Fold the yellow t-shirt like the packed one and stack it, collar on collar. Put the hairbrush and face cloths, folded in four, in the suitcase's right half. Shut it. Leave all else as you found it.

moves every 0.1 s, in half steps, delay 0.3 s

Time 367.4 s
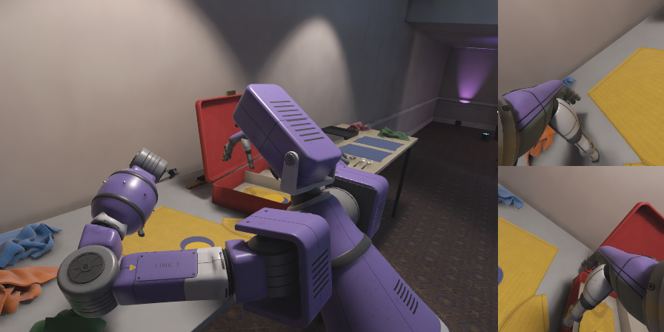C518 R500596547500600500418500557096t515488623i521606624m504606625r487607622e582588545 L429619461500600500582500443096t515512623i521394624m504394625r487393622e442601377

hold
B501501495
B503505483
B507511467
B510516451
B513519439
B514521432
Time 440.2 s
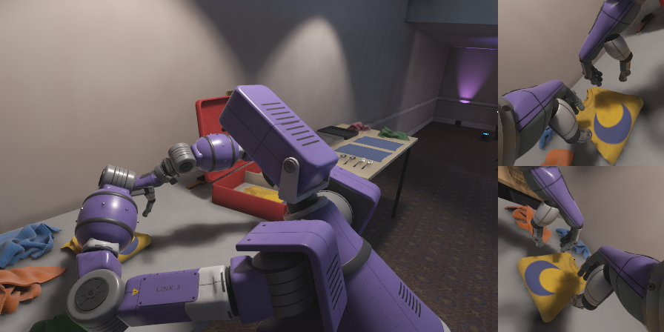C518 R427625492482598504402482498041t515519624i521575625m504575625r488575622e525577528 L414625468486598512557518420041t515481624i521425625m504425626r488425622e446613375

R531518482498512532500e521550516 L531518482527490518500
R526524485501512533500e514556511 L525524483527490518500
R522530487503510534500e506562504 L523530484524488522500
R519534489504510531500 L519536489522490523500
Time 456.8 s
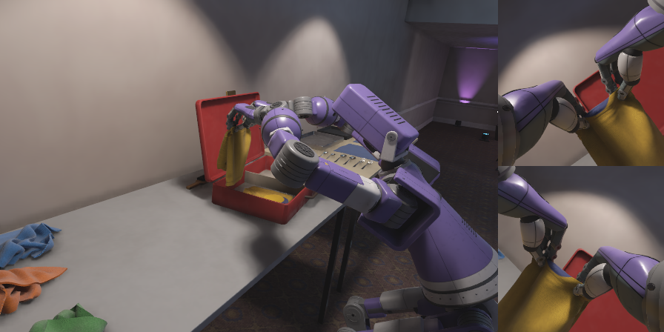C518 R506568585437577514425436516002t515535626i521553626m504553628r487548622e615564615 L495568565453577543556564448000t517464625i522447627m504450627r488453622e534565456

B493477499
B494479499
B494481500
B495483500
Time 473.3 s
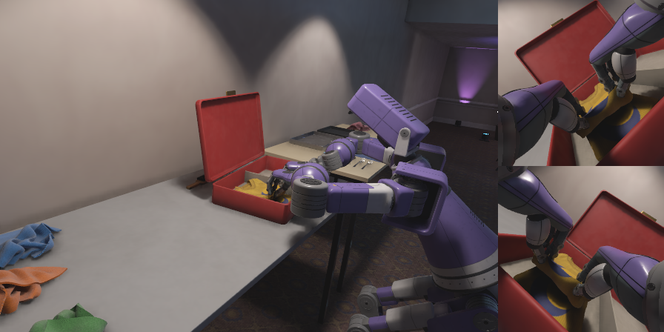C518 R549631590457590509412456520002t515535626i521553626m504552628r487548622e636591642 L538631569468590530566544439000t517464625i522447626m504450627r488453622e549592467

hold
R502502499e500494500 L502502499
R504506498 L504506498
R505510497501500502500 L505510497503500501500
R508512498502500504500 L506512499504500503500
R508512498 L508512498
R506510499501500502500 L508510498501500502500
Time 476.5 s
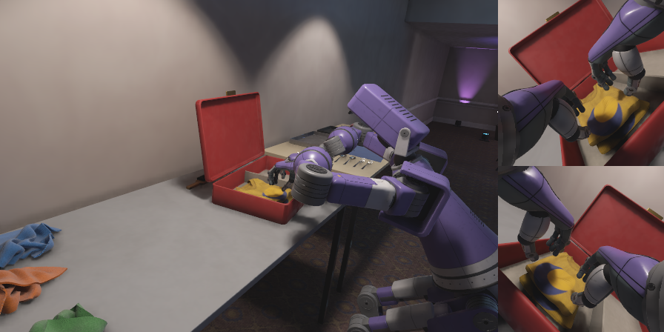C518 R553621590471596507407471521031t515524624i521570625m504570626r488570622e637580641 L542621567478596520570529435030t515476624i521431625m504430625r488430622e550581468

R493458530499500494500 L471458485495500494500
R491464531499500494500 L466464485496500495500
R491468531499500494500e511480499 L464466486496500495500
R490472529497500495500 L467472487
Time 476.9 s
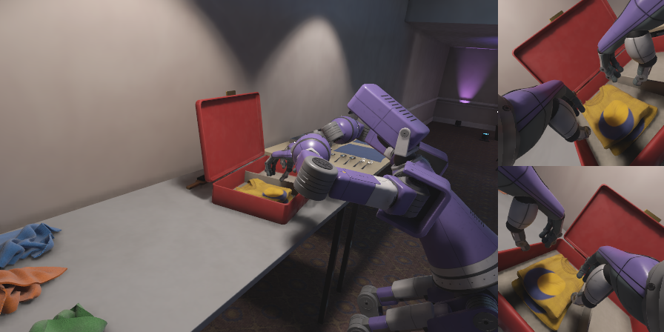C518 R553611594478597505405477521031t515524624i521570625m504570626r488570622e640575641 L538611564483597516571523434030t515476624i521431625m504430625r488430622e551577465

R492478524498500496500 L475480490498500496500
R493486517 L481486494
R495494509
R499498503
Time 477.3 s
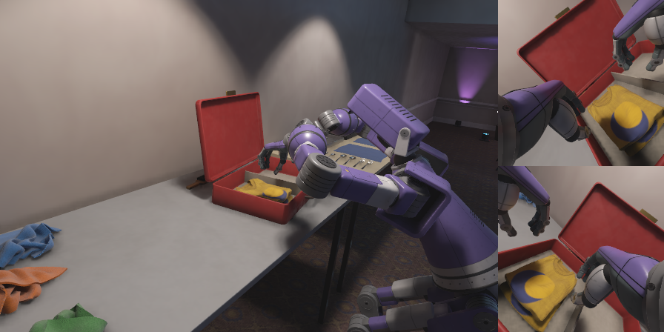C518 R551604600482598504404482521031t515524624i521570625m504570626r488570622e642572641 L531604561486598513572519433030t515476624i521431625m504430625r488430622e552574464

L500500500
hold
hold
B500501500
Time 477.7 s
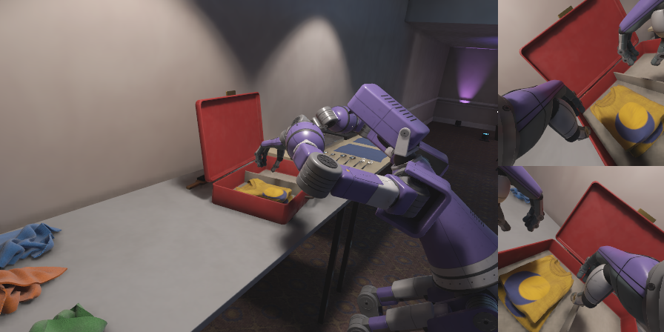C518 R550602603483598503404482521031t515524624i521570625m504570626r488570622e642571641 L528602560488598512572517433030t515476624i521431625m504430625r488430622e552574463

B501504500
B502506500
B502509500
B502511500
B503513499
B504515499
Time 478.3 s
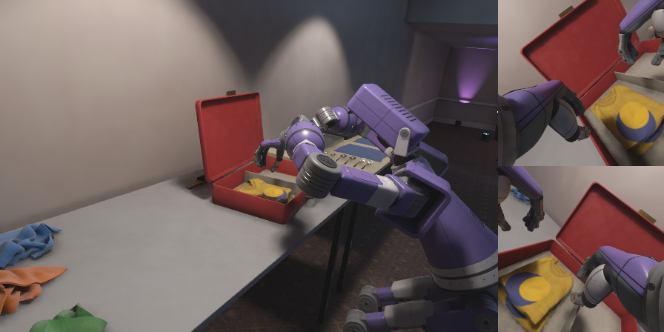C518 R550602602483598503404482522031t515524624i521570625m504570626r488570622e641571640 L528602559487598512572518433030t515476624i521431625m504430625r488430622e551574462

B504517499
B505519500
B505521500
B506524499
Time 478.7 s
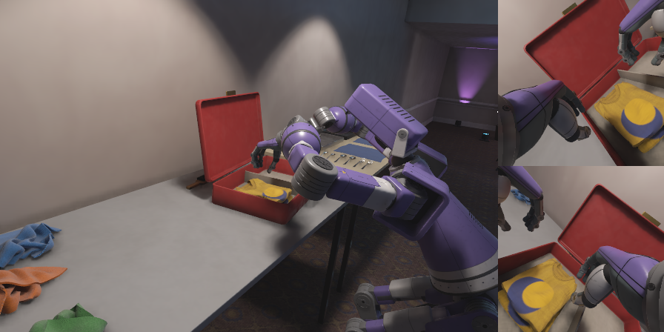C518 R546602598483598504404482522031t515524624i521570625m504570626r488570622e638571636 L524602556487598512572518433030t515476624i521431625m504430625r488430622e548574459

B506526499
B506527499
B507529499
B508531499
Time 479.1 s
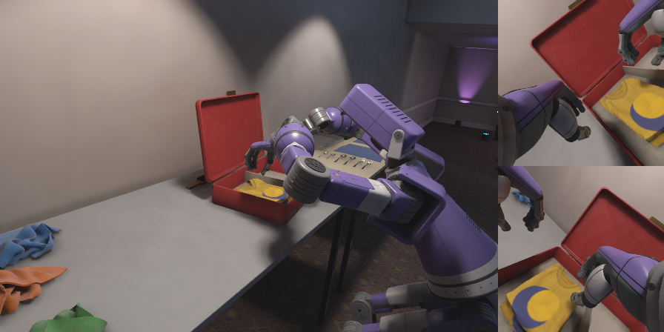C518 R540602591483598503404482522031t515524624i521570625m504570626r488570622e632571629 L518602549487598512572518433030t515476624i521431625m504430625r488430622e542574452

B508532499
B508534499
B508535499
B508536499
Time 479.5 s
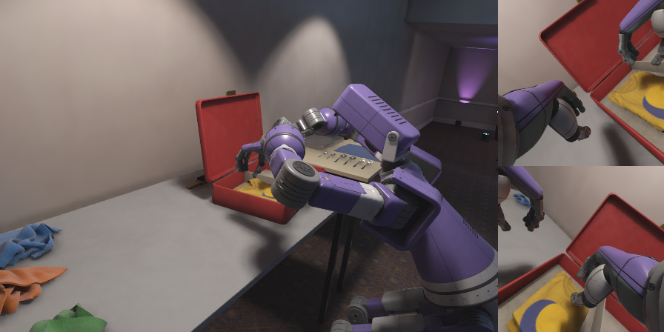C518 R532602582483598504404482522031t515524624i521570625m504570626r488570622e624571620 L510602540488598512572518433030t515476624i521431625m504430625r488430622e533574443

B509537499
B509538499
B510539499
B510540499
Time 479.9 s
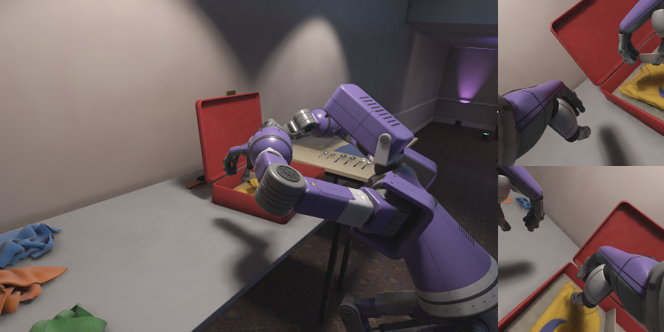C518 R522602571483598504404482522031t515524624i521570625m504570626r488570622e614571609 L500602529488598512572518432030t515476624i521431625m504430625r488430622e523574432

B510541499
B509541498
B510542498
B510541499
